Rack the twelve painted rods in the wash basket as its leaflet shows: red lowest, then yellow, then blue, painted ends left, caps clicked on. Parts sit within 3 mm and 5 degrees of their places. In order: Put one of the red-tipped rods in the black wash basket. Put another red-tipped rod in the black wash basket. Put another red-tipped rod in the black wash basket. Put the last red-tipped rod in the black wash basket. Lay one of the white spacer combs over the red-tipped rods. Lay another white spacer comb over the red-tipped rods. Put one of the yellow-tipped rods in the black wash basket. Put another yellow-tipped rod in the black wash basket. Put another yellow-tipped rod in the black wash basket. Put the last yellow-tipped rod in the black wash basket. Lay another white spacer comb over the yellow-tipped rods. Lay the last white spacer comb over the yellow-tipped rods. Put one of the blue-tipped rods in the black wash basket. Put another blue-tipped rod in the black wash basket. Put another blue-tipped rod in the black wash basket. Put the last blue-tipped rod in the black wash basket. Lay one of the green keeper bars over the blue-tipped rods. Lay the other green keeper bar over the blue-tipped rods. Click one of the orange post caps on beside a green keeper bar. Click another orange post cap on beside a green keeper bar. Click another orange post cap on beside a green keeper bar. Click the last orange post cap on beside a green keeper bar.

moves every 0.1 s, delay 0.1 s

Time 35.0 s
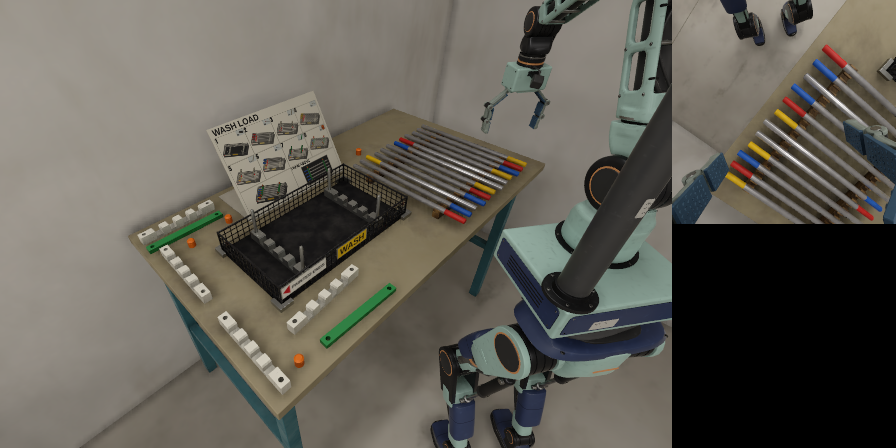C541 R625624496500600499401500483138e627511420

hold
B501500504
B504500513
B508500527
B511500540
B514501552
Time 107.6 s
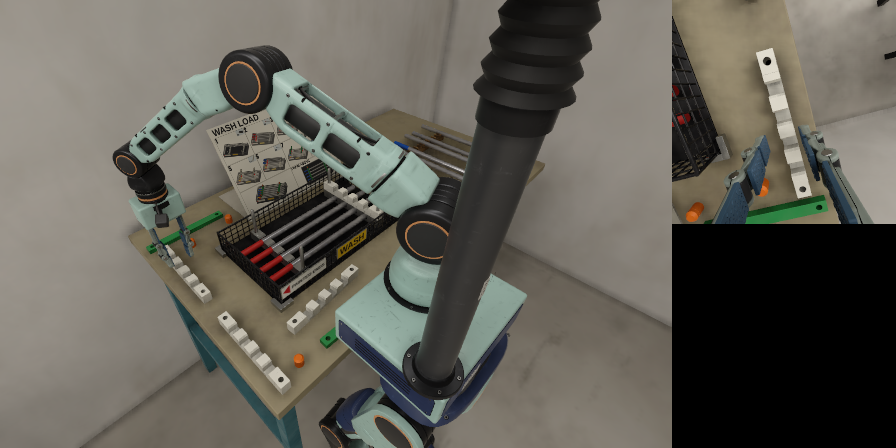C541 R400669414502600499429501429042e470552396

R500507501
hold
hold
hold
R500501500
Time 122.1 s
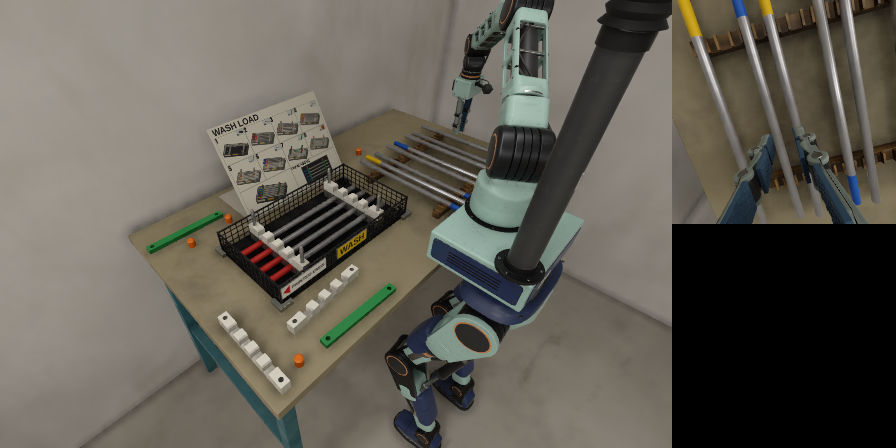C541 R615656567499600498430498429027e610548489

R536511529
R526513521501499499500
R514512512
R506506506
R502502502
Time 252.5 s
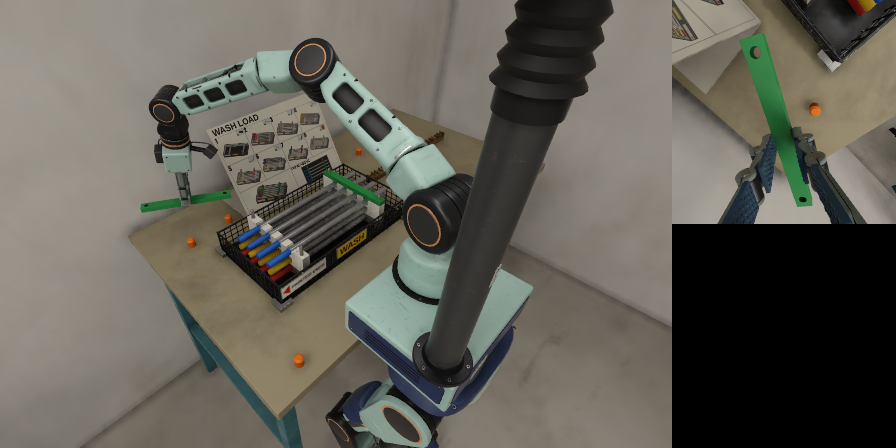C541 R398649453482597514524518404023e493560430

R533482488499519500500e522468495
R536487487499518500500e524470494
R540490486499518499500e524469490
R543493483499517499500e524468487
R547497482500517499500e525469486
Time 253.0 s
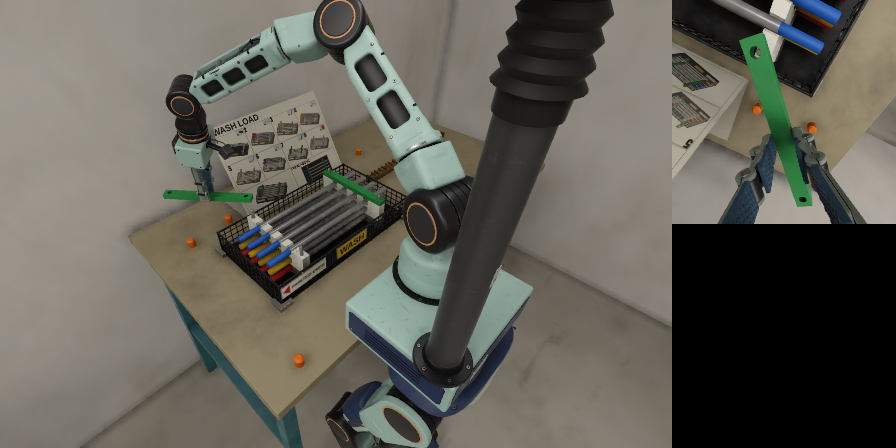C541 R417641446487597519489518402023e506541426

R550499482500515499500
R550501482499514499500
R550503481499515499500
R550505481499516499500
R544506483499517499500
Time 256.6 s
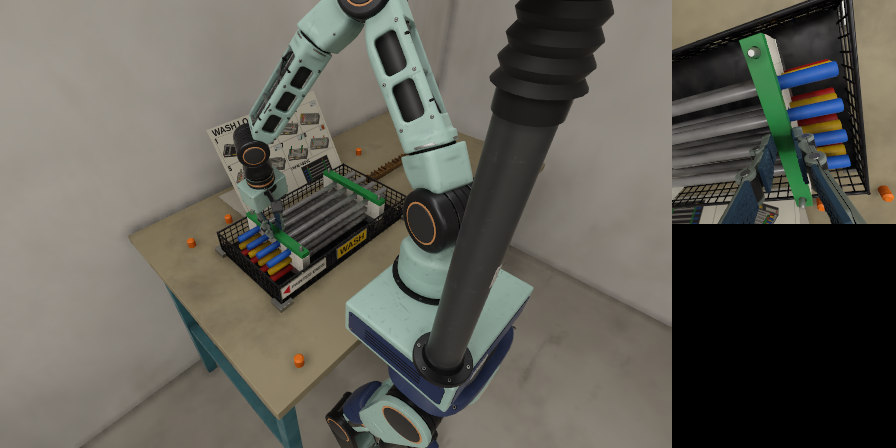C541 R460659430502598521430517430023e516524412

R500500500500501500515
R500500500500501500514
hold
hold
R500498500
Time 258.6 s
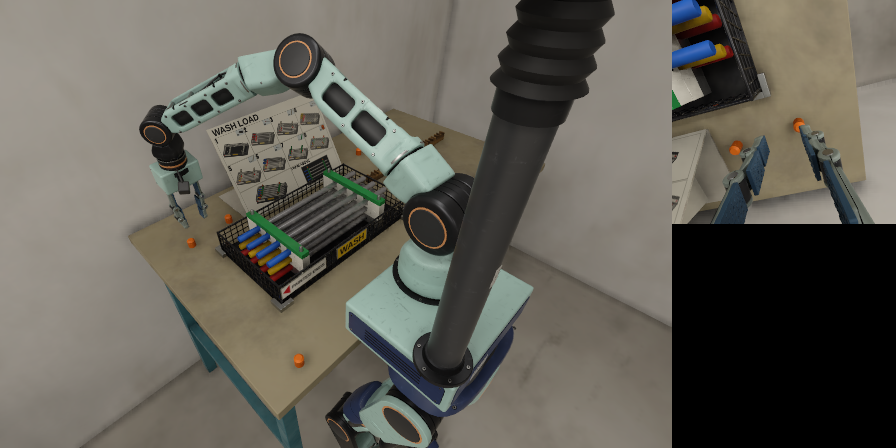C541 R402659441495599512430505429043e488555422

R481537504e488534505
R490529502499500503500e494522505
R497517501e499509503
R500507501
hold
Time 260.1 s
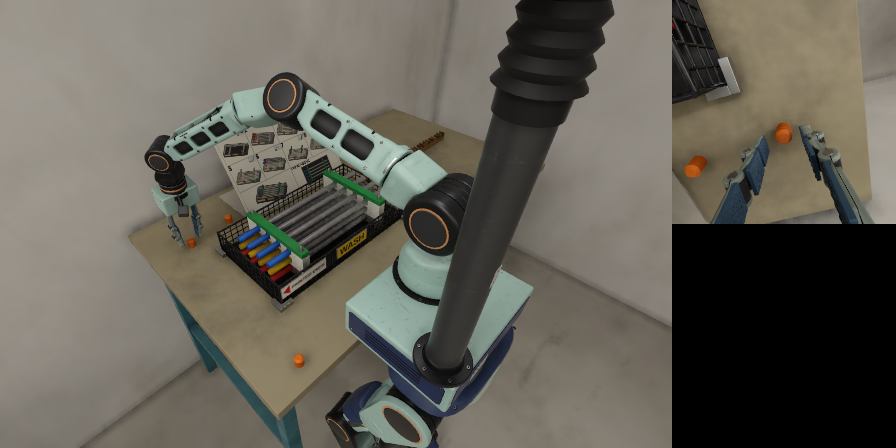C541 R395678443491599509430500429043e481572423

R500506500
R500506500
R500505500
R500505500
R500505500
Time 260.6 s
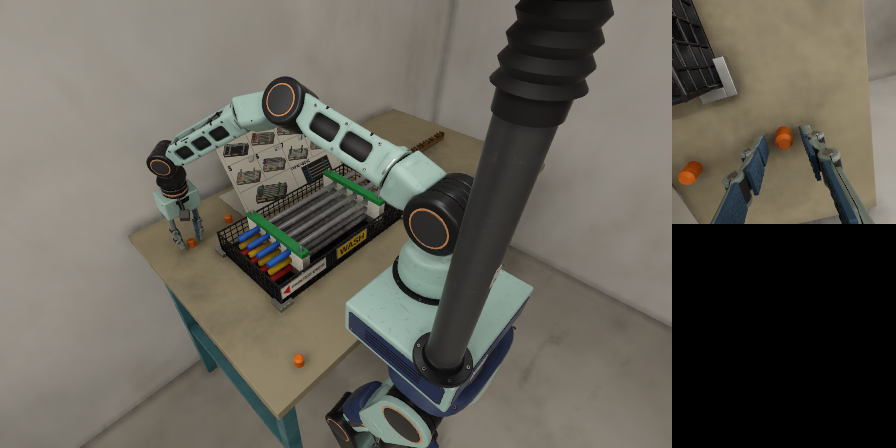C541 R395681443491599509430500429043e480574423

R500504500
hold
hold
R500500499500500500460
R500500499500500500460
R500500500500500500460
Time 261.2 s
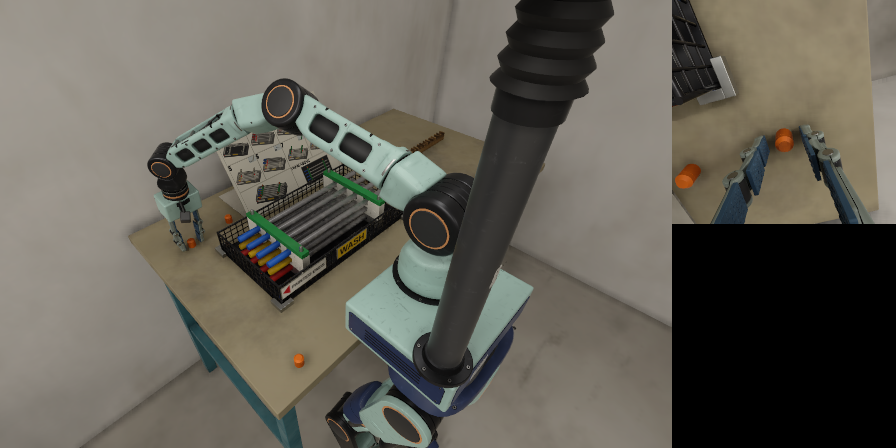C541 R395682443491599509430500429042e480575423

R500500500500500500466
hold
hold
hold
hold
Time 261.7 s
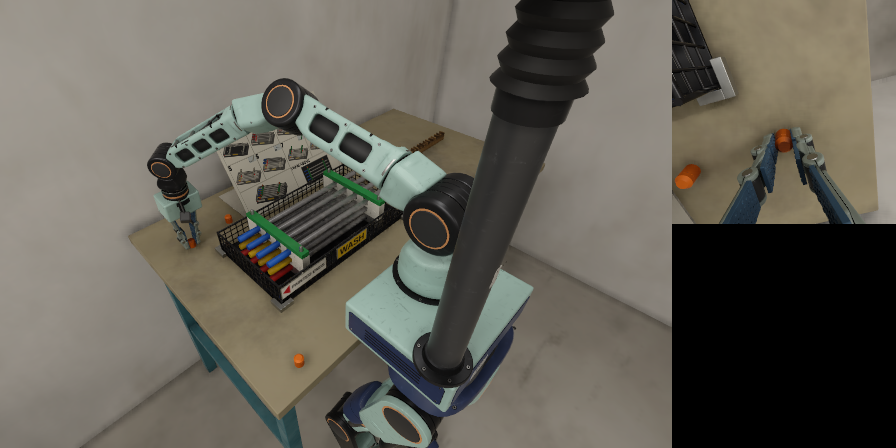C541 R395682442491599509430500429020e480575423

R501492501
R502482501
R506466501
R512456501
R522453503e526462507
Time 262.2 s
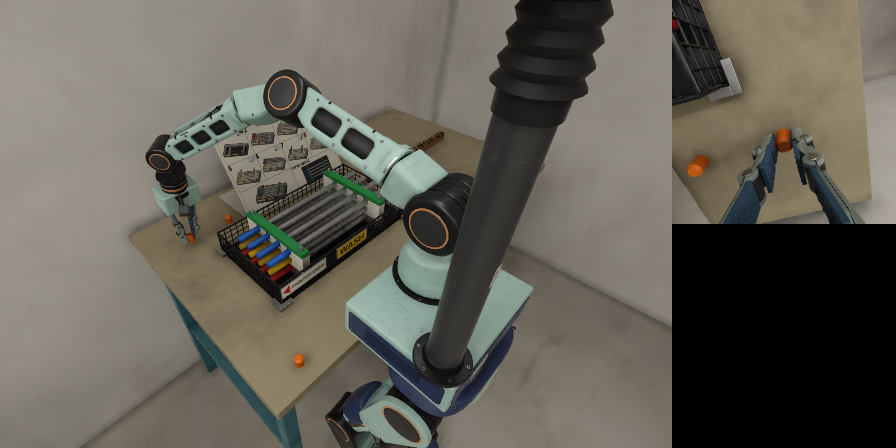C541 R396674443490599510430500429020e482569423

R531456504e532461509
R539464505
R546471505
R550479506
R552484507
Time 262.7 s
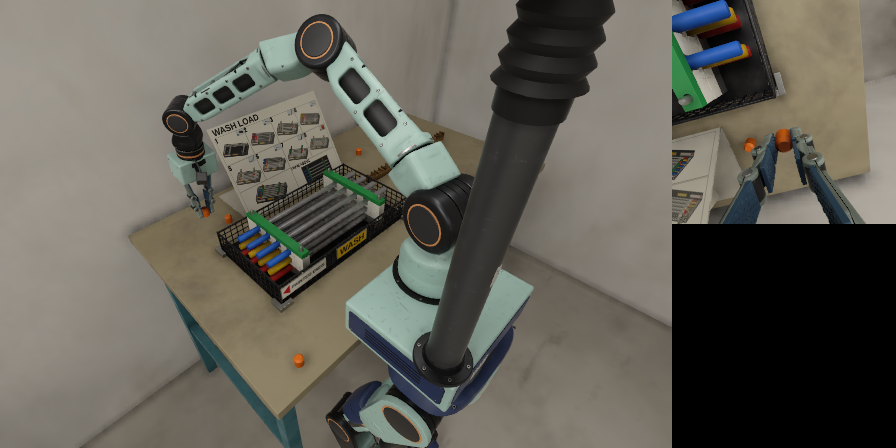C541 R413653445490599510430500429020e500547427

R553490507e541474501
R550495506e538479500
R538498504e528486499
R524499503
R511500501
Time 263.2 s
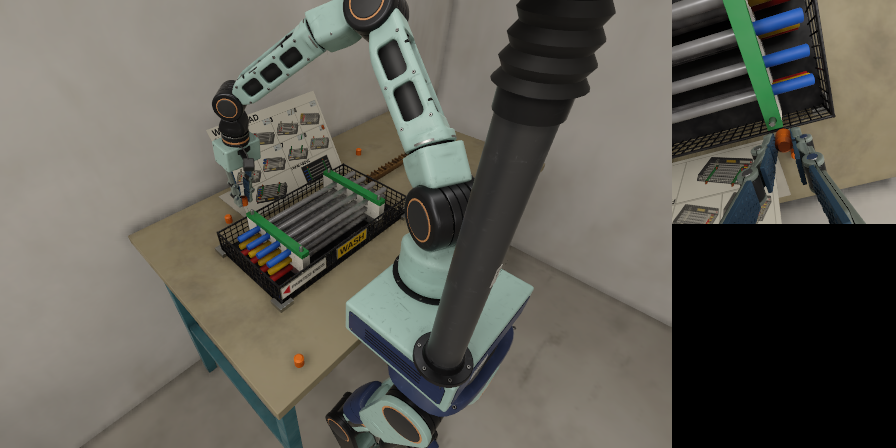C541 R439648448490599510430500429020e520533426

hold
hold
R500500501
R501501501
R500503501
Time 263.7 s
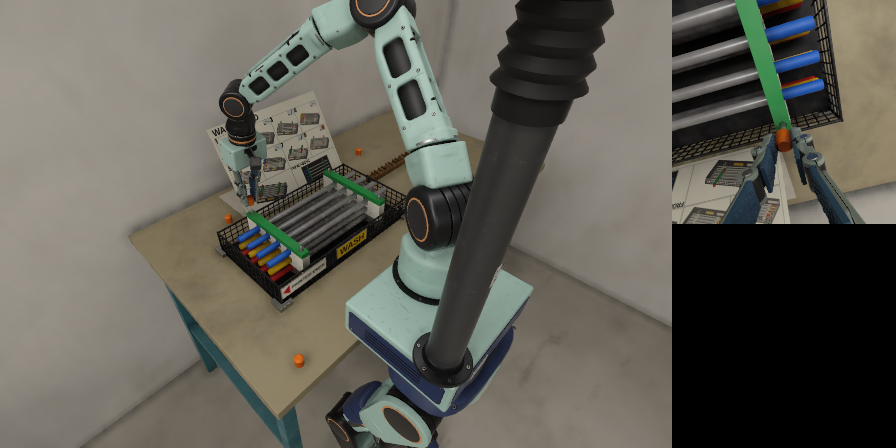C541 R442648449491599509430500429020e522532426

R500507500
R499510500
R499511500
R500510500
R500508500
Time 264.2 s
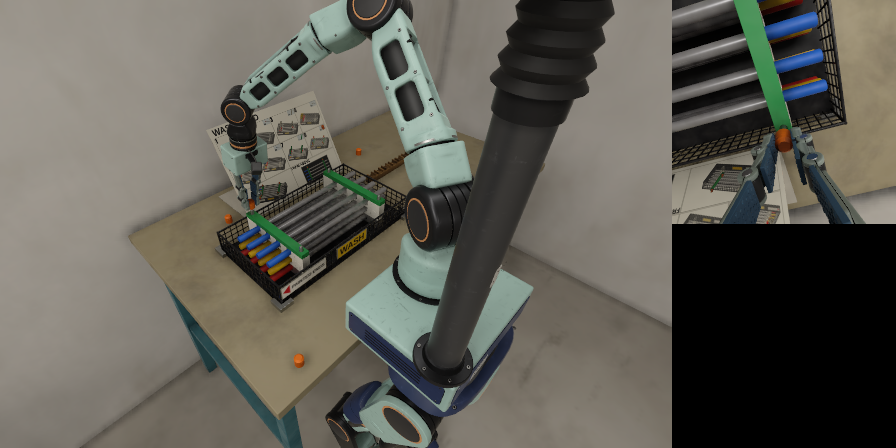C541 R442652449491599509430500429020e520534427

R500508500
R500508500
R500508500
R500507500
R500507501
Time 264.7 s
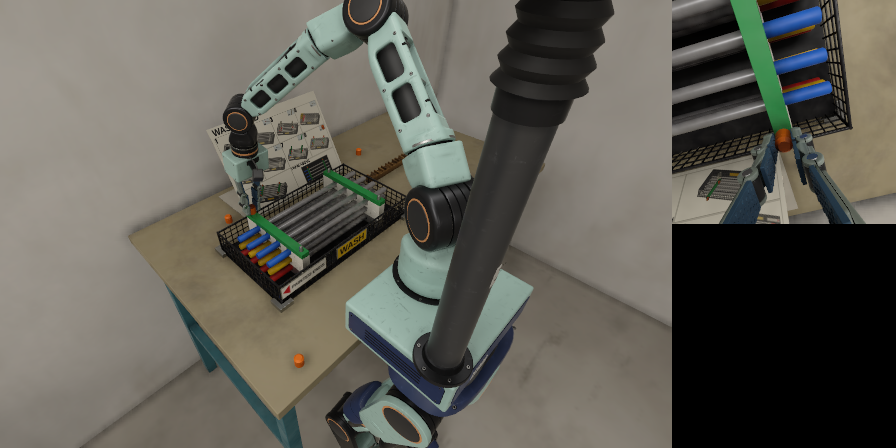C541 R442656449491599509430500429020e519536428

R500508501
hold
hold
R500506501
R500503501
R500501500
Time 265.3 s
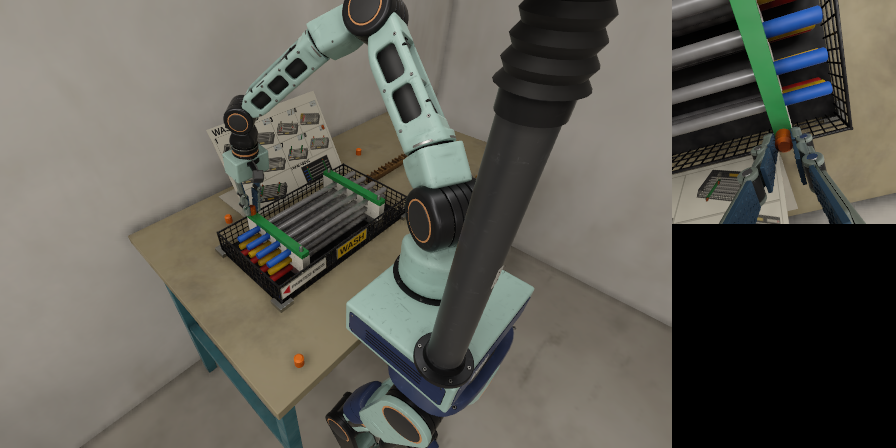C541 R442656449490599510430500429020e519536428

R500499500
R500498500
hold
hold
R500500500
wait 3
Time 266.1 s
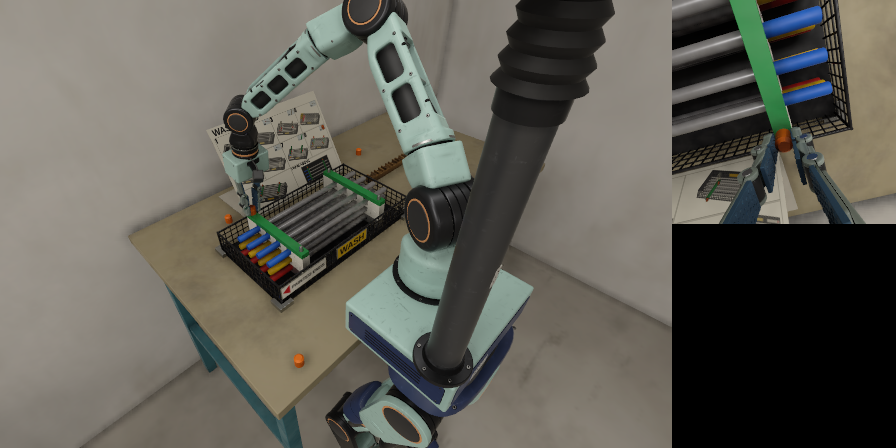C541 R442656449491599509430500429020e519536428

R500500500500500500516
hold
hold
hold
hold
hold
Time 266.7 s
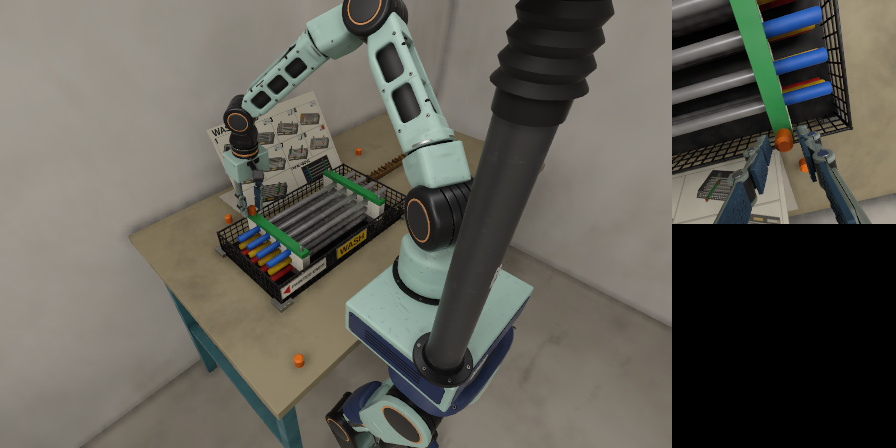C541 R442656449490599509430500429036e519536428

R500497500
R500488500
R497479503500502500508
R488472511498508499500
R477473519497512498500
R467483526497512498500
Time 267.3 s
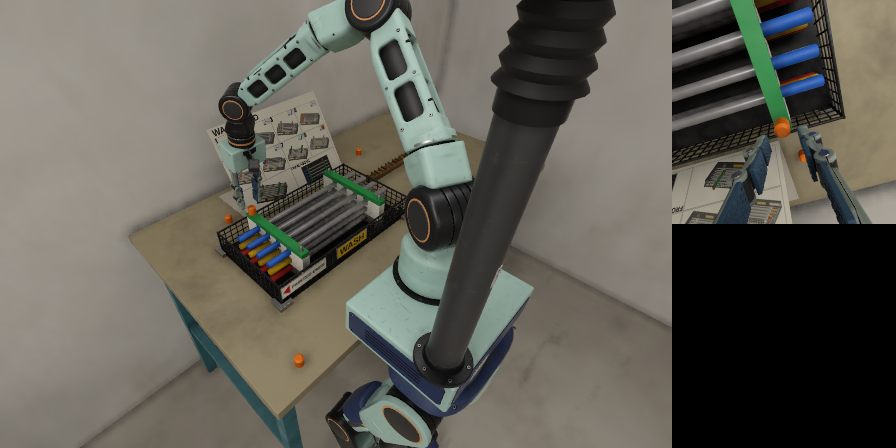C541 R440648451491599509426500432042e519534426

R461497531497512498500e466536514
R461512531497514498500e460546514
R465526528497516498500
R474539520497515498500
R482547514498514499500
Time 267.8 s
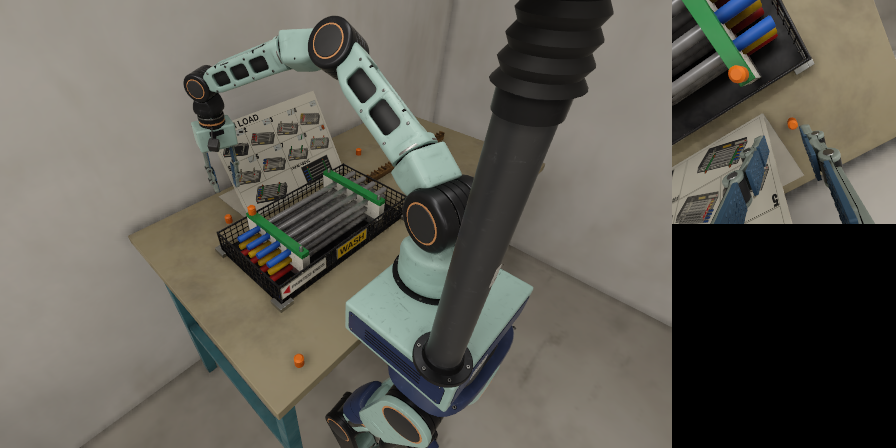C541 R421649466498600503412499453044e501554432

R489552509499512499500
R495547505499510499500
R498534502500506500500
R499521501500503501500
hold
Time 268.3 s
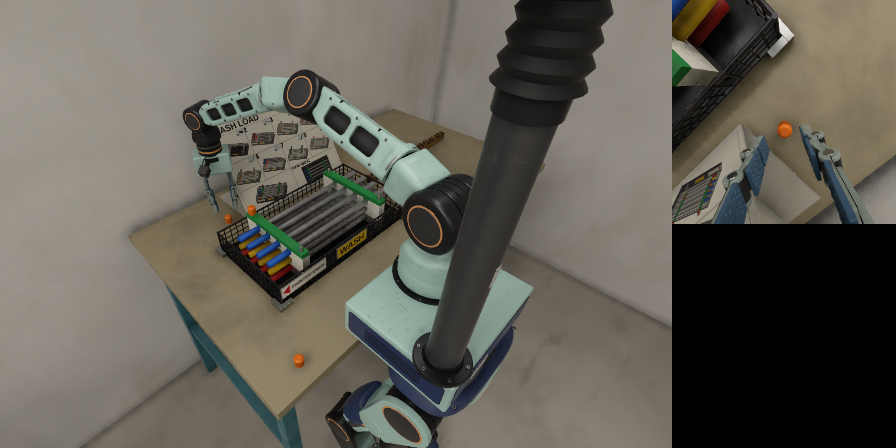C541 R415672470501600499404501472044e489575433

R500503500501501500500
hold
R500500500500500500500
R500500500
hold
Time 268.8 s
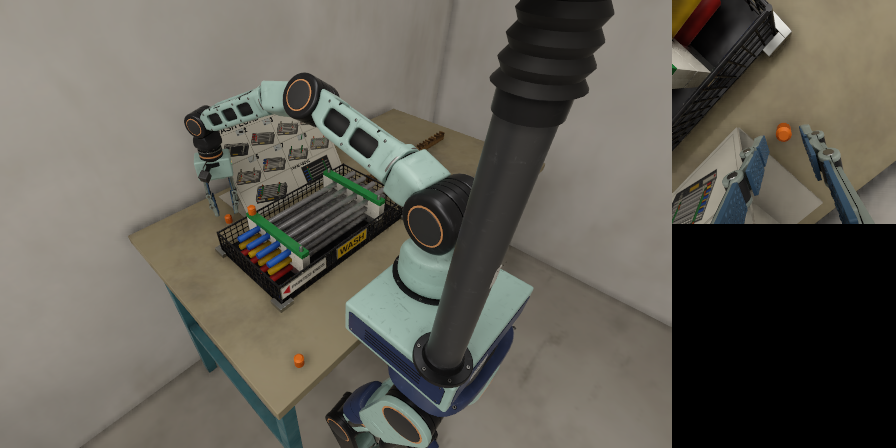C541 R415674470501600500404501473044e489575433

hold
hold
R500502500
R500504500
R501506500
R501506500
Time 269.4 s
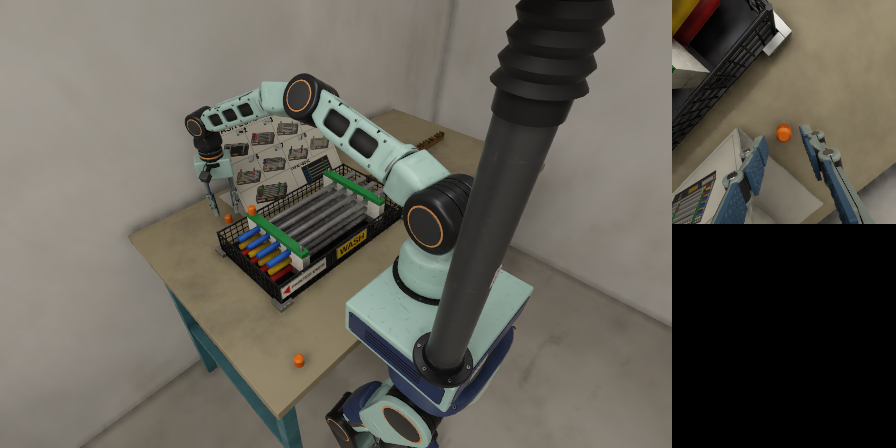C541 R415675470500600500404500473044e489576433

R500506500
R500506500
R500506500
R500505500
R499505500
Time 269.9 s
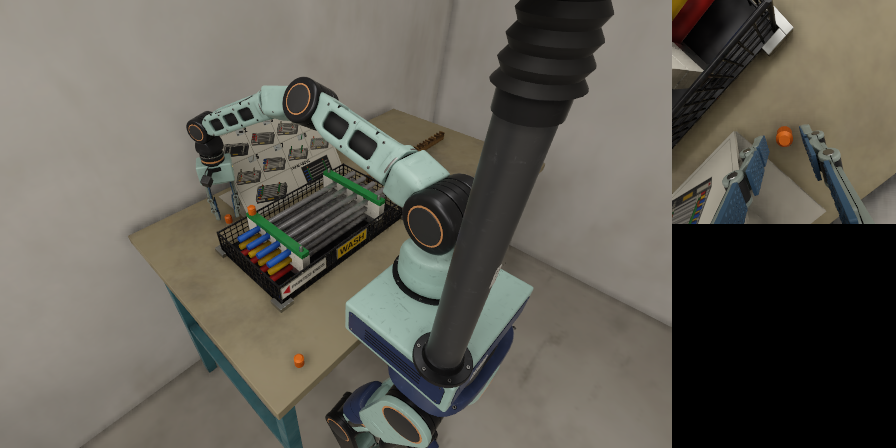C541 R415678470501600500404500473044e489578433

R500506500
R500506500
R500506500
R500506500
hold
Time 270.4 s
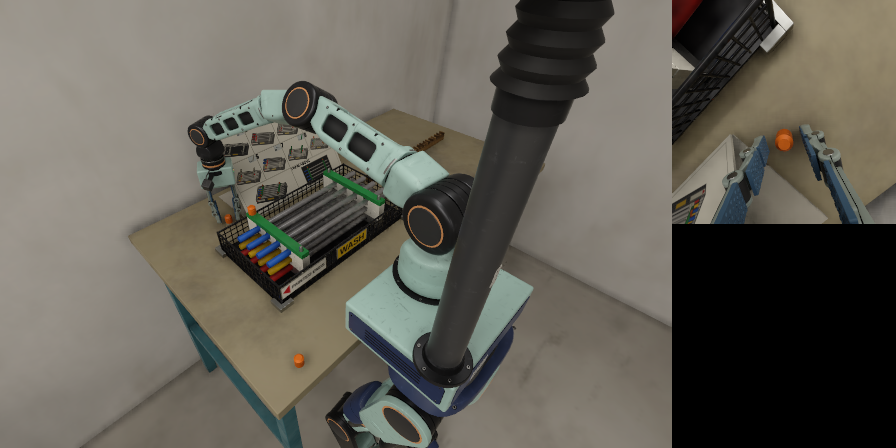C541 R415681470501600500404500473044e488580433

hold
R500500500500500500460
R500500500500500500460
R500500500500500500460
R500500500500500500467
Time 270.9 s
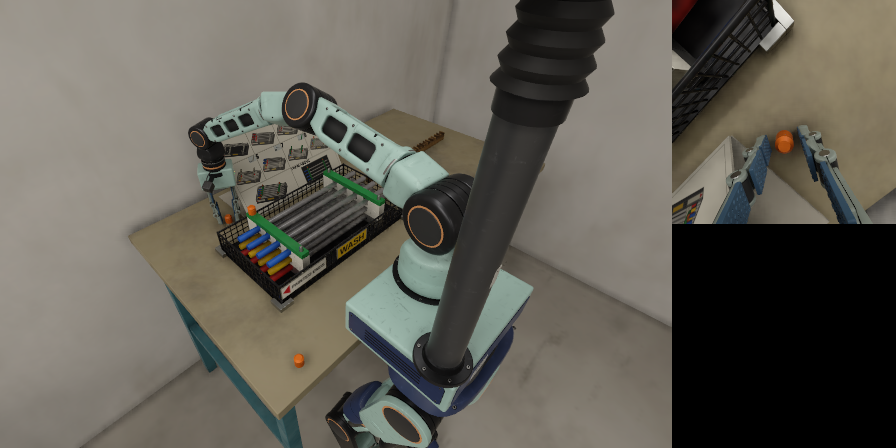C541 R415682470501600500404500473033e488580433

Re502502502
hold
hold
hold
R500492500
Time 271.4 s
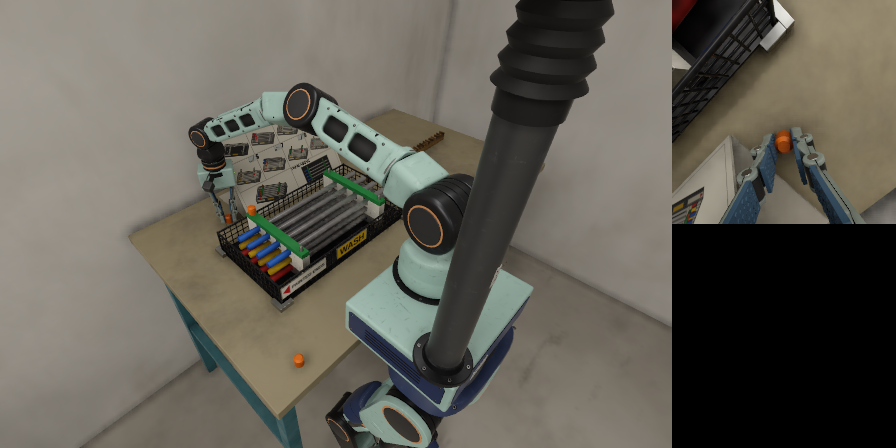C541 R415682470501600500404500473020e488581434

R501482500
R506467500
R511457499
R520452499
R529455498e531458504
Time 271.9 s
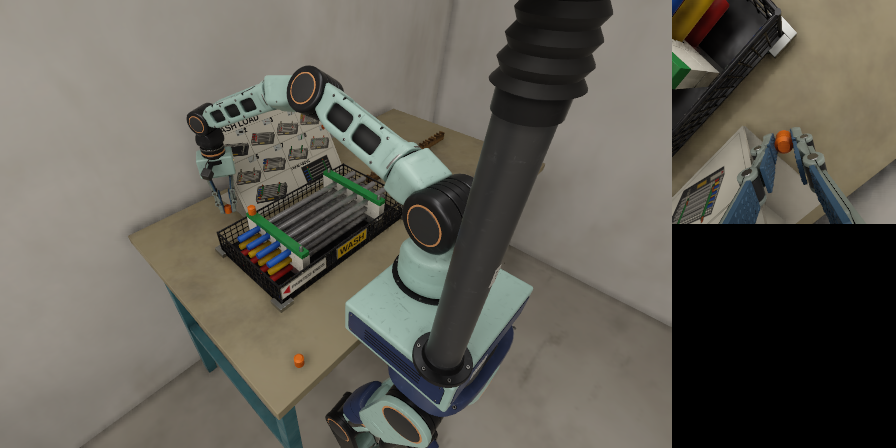C541 R418670470500600500404500473020e492570434

R537462499
R543468499
R548474498
R551480497
R553486498
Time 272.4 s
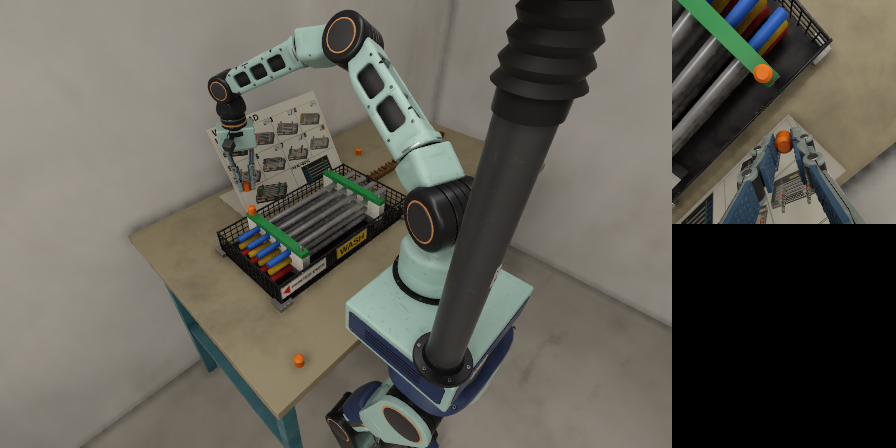C541 R438650469500600501404500473020e512547434

R553490498
R555494498e540477492
R555496497
R555498498
R554499497
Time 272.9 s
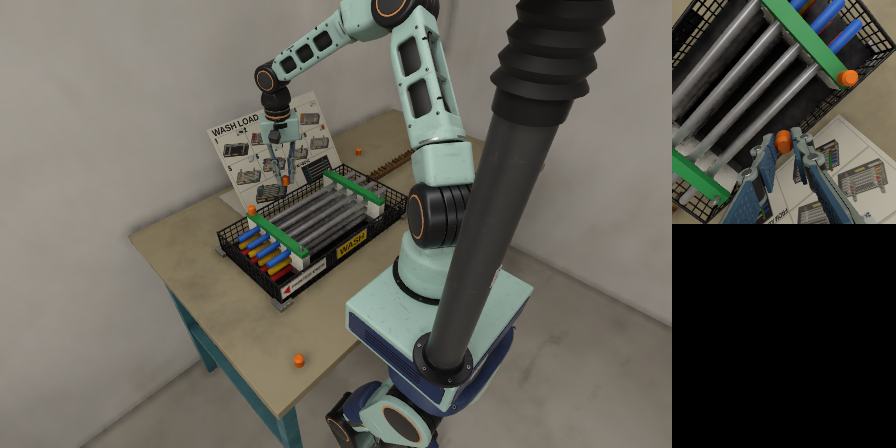C541 R467645468500600500404500473020e533532429

R554500497
R554500498
R556501498e531489484
R556501498e530490484
R555502498e527491483
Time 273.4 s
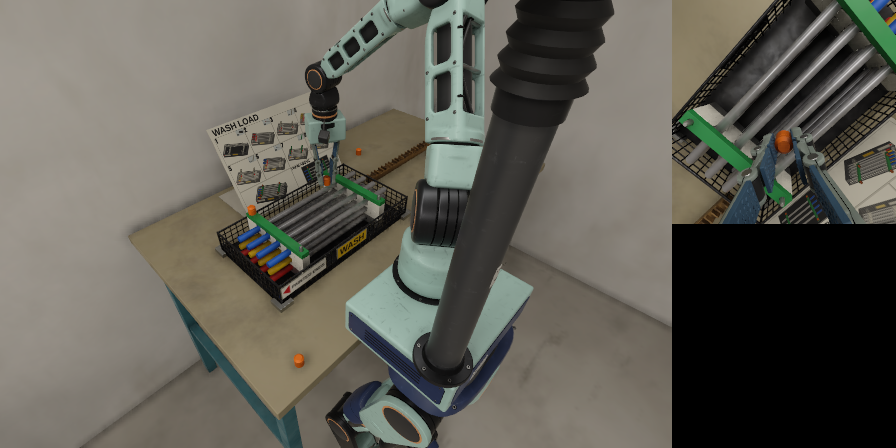C541 R497645467500600500404500473020e550523420

R554502498e524492483
R552504497e521494484
R550505497e520495486
R536506498
R522507499
